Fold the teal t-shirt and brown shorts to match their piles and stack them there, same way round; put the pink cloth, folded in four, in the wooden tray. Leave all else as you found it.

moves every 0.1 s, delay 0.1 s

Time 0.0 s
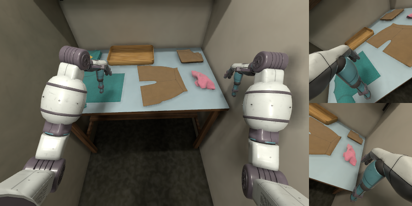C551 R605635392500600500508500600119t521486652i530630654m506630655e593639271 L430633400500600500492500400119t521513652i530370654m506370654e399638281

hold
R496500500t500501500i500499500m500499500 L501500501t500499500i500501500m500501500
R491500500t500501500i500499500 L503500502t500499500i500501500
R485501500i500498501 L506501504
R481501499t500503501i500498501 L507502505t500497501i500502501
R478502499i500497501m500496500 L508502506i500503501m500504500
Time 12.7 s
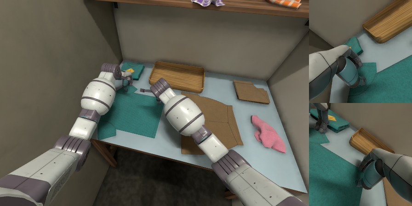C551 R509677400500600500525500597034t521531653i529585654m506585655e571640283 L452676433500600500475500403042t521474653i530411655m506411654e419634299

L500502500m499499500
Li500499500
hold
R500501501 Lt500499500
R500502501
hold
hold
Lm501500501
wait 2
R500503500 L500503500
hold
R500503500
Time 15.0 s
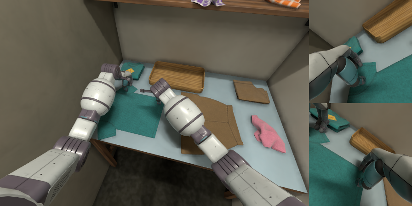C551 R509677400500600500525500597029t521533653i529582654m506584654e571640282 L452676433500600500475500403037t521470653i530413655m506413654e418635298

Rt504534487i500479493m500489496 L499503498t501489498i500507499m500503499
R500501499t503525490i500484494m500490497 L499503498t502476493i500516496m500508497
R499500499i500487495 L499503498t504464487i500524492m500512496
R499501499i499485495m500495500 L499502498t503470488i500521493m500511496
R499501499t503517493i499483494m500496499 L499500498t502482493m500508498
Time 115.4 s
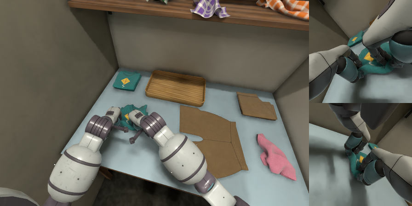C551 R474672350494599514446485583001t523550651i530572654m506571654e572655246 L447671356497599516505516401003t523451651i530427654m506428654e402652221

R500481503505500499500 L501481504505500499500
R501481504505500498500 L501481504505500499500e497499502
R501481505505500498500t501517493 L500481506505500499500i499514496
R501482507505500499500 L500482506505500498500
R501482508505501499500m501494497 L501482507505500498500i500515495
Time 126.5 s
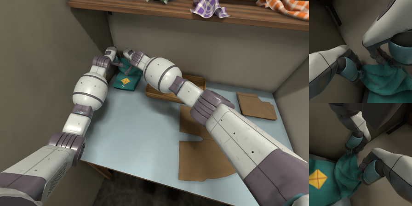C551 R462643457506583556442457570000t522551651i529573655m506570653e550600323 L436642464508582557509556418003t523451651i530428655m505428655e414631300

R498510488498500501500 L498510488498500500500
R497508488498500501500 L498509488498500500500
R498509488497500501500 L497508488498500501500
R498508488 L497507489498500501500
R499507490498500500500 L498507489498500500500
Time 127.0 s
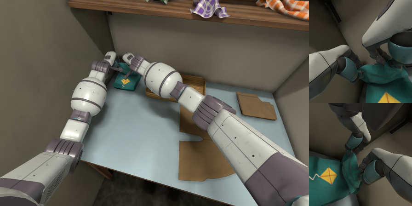C551 R461648451505585552443459571000t522551651i529573655m506570653e552604321 L435647458507584554508554416003t523451651i530428655m505428655e413634296

R498506491498500500500 L499507490498500500500
R499505492 L499505492
R499505492499500500500 L499504493499500501500
R499504494499500501500 L499505494
L499501497499500500500
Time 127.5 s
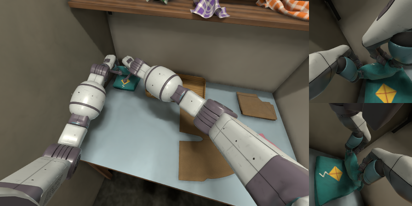C551 R460651446504586550443461572000t522551651i529573655m506570653e554607318 L434650453507585552508551415003t523451651i530428655m505428655e411637291

hold
R500500500
hold
hold
hold
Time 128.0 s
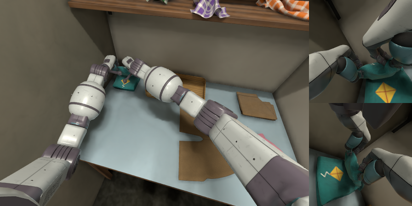C551 R460651446504586550443461572000t522551651i529573655m506570653e554608318 L434650453507586551508551414003t523451651i530428655m505428655e410636291

R500501498499500500500 L500501498
R500503495 L499503496499500500500
R499505493498500500500m500494498 L498505494498500501500
R499505492e504501500 L498505492498500501500e493500495
R499505491498500501500 L498506491498500500500
R499507490497500501500 L498507490497500500500
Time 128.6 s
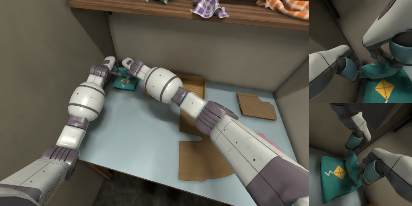C551 R460653443504588548443462573000t522551651i529572655m505570654e556608318 L433652450506587549508549413003t523451651i530428655m505428655e408637289

R499508489497500501500 L498508489497500501500
R499508489497500501500 L498507489497500501500
R499509488496500501500 L498508488497500501500
R498508488496500501500 L498509488496500501500
R498508488496500501500 L498509488496500501500
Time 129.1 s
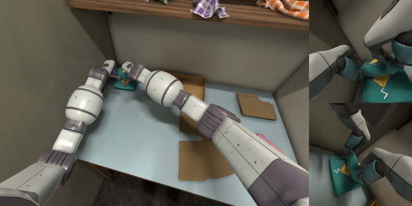C551 R459657437502590543444466576000t522550651i529572655m505570654e557611315 L432656444505589545507544411003t523451652i530428654m505428655e406639285

R498508488495500501500 L498507488495501501500
R499509488495500501500 L498508488495501501500
R498508489495500501500 L498508489495500501500
R498508490495500501500 L499509489495500501500
R498507491495500501500 L499507491495500502500
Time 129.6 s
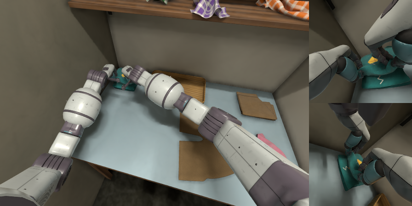C551 R459662431500593536445470578000t522550651i529572655m505570654e558613314 L431661438503593538506537407003t523451652i530428654m505428655e404639283

R499507492495500501500 L498507492495500502500
R499507493495500501500 L499507493495500501500
R499505495496500501500 L499506495496500501500
R499505496497500501500 L499504496497500501500t501481493
R499503497
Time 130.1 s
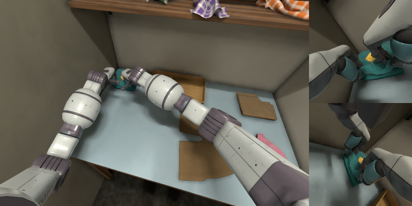C551 R458665427498596528446476580000t522550651i529572654m505570654e558614314 L430665433501595530505530405003t523451652i530428654m505428655e402639282

L499502499499500500500
hold
hold
R501501500499500500500 L501500500499500500500
L501501499
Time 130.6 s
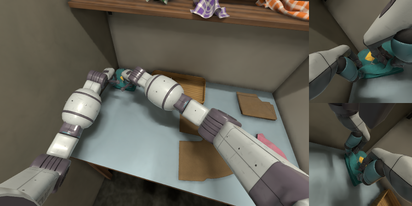C551 R457666426498596527446477581000t522550651i529572654m505570654e558614314 L430665433500596528505528404003t523452652i530428654m505428655e402639282

R501500499498500501500 L501501499498500500500
R502501498 L501501498498500501500
R502501499498500500500 L502501499498500501500
R502501499 L502502499t501481493
R502500499499500500500t501511496i500488496m501497498 L501500499499500500500t500487495i500511496m501505497
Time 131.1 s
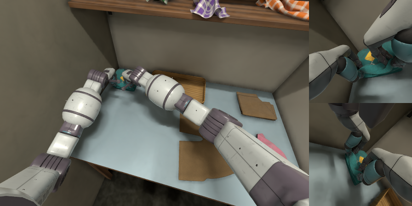C551 R458666425497597524446478581001t522550651i529572654m505570654e559614314 L430665432499597526505526404003t523452652i530428654m505428655e402638283

Rt500501500i500495499m501501500 L501501497t499498499i500504499m501501499
R502500499t499491502i501503500m500506501 Lt499507501i500497500m500496500
R502500498t499492502i501501500m500503501 L500500498i500498500m500498500
R502500499t499489502i501505500m500506501 L500500498t499509501i500495500m500495500
R502500499t500496501i500501500m500503501 L500500498t499505501i500497500m500497500
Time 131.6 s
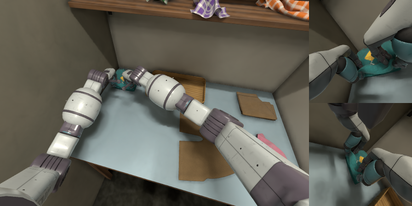C551 R459666424497597524446479581010t522544653i530574655m506574654e560614313 L430665431499597525505525403011t522457653i530426654m506426654e402638283

R502499499t500496500i500505500m500506500 L500499498t500505500i499494500m500494500
R501499498t500501500i500501500m500502500 L500499498t500501500i499497500m500496500
R501499498t500497499i500505499m500505499e504498502 Lt500503500i500494500m500496500
R501500498t500499500i500501500m499500500 L500500498t500502500i500498500m500499500
R501500499t500496500i500503500m500503500 L500499498t500504500i501497500m500497500
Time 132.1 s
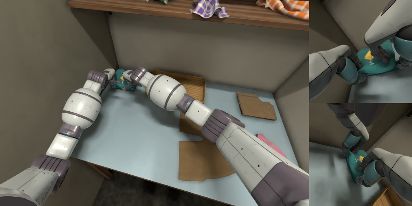C551 R459665423497597524446479581020t521539654i530579655m506579655e562614313 L431665430499597525505525403023t521463653i529420654m506419654e402639282

R501498499i500501500m500501500 L500498498i500499500m500498500
R501492498t500495500i500503500m500504500 L500495499
R500485497t500499500i499500500m501500500 L500490499t500502500i500499500m500499500
R500478497t500497500i500502500m500502500 L500484498
R501477495t500499500i500501500 L500482497m500499500
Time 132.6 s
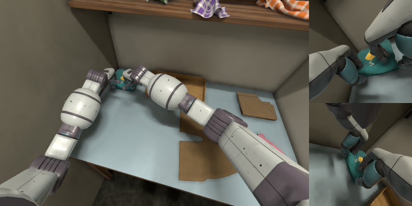C551 R460661422497597524446479581028t521534654i530582655m506582654e564613314 L431661429499597526505526403030t521467653i530417654m506417654e401638281

R501480493t500498500i500502500m500502500 L499482497
R502484491499501501500 L499483496
R504487489498502501500m500501500 L499485494499501500500
R507489487498502501500 L500488492499502500500
R511490483498502501500 L501489490499503500500
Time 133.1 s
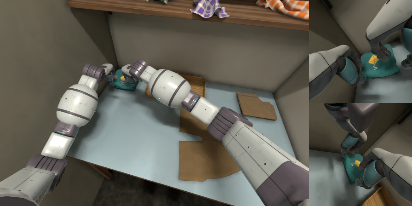C551 R461651417496597522448479583031t521532654i530584655m506584654e569613313 L430652426500597525504525403031t521468653i530416654m506416654e398637281

R514490480498503501500i500501500e520503493 L503490486499503500500
R517490476498503501500 L505489483499503500500
R521491474498502501500 L507490481499503500500t500501500i500499500m500499500
R525494470498502501500 L508493478498503500500
R527494468498503501500 L509493476498503500500
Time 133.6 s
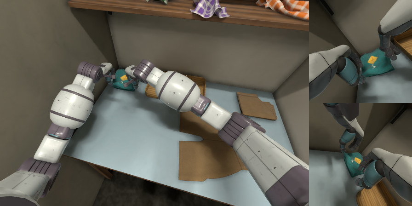C551 R470646405495598520452480585032t521532654i530585655m506584654e582616306 L432647418501597524499524403032t521468653i530416654m506415654e394637277

R528495467498503501500 L510493474499503500500
R529496466498502501500t500499500m500501500e534504480 L512495473499503500500
R530497465498502501500 L512497473498503500500
R531497466498502501500 L512497474
R529500468497502501500 L511499475499502500500
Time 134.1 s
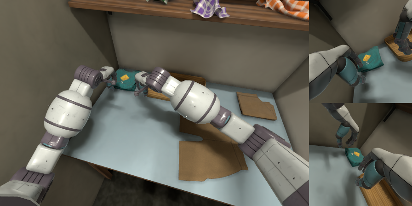C551 R485643387493598518456481588033t521531654i530585655m506585654e599620294 L438644404502598522494522403033t521469653i530415655m506415654e390639268

R526500471 L510499477499502500500
R522500475498501500500 L508499480499502500500
R518501480 L506500484
R510501489 L504501491499501500500
R503501496
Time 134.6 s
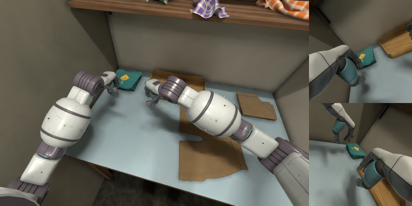C551 R497643373492598516459482589033t521531654i530585655m506585654e610621285 L443644393502598521491521403033t521469653i530415655m506415654e389641262

L500500501
hold
R500500500
hold
L500500500
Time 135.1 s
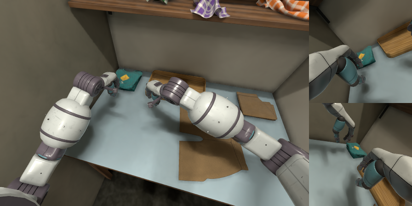C551 R497643373493598516458483589033t521531654i530585655m506585654e610621285 L443644393502598521491521403033t521469653i530415655m506415654e389641262

R501500500
hold
R500500500
hold
hold
Re497505498
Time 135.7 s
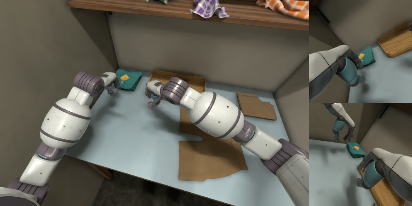C551 R497643373493598516458483589033t521531654i530585655m506585654e610621285 L443644393502598521491521403033t521469653i530415655m506415654e389641263

Re488516490
Re480526483
Re475529480
Re473529480
Re471528480
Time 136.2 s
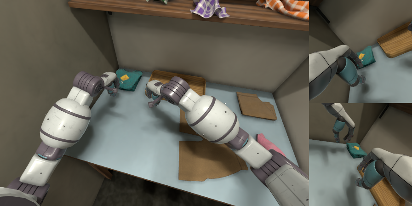C551 R497643373492599515458483589033t521531654i530585655m506585654e603630279 L443644393502598521491521403033t521469653i530415655m506415654e389641263

Re469526480
Re467525480
R500500500e465524481
R500501499500501499500e463522481
R500500500e465518483
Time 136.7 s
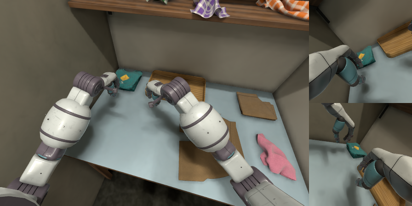C551 R497643372492599515459483589033t521531654i530585655m506585654e583646266 L443644393502598521491521403033t521469653i530415655m506415654e389641262

Re479510490
R500501500
hold
hold
hold
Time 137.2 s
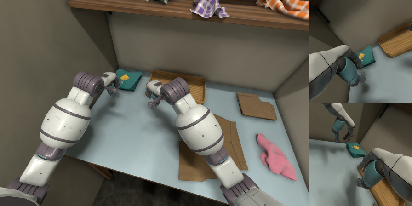C551 R497643373493599516459483590033t521531654i530585655m506585654e577648264 L443643393502598521491521403033t521469653i530415655m506415654e389641263

B499500499
B492496490
B478490475
B464485458
B454481447
B450480444
